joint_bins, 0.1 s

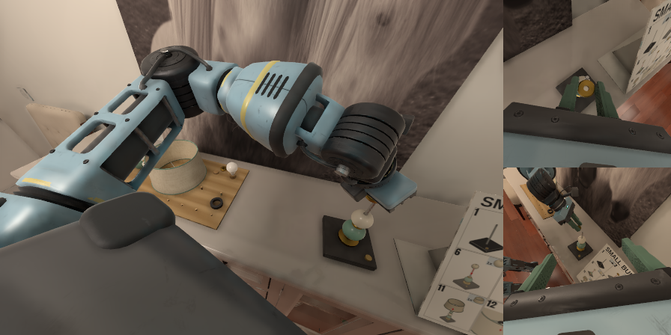R joints 98 59 -18 107 -63 94 -27, 406 -276 467, 36 75 -56, 93 -22 31, 110. L joints 129 22 -96 115 -112 65 70, 486 -26 236, 56 -35 -76, -53 -85 0, 28. Torso joints 461. Base. Head 35 41. Camera 148 49 506, 62 44 -65, 58 -82 0

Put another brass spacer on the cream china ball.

128 128 128 128 128 128 128 255 126 126 127 124 127 127 127 0 128 128 128 128 128 128
